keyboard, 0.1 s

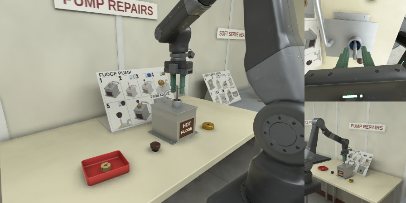R 104 172 756, 0 100 0, 75 0 -66, 30. Base. Camera 373, 0 28 96, 100 1 0

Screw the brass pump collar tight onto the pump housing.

> r9
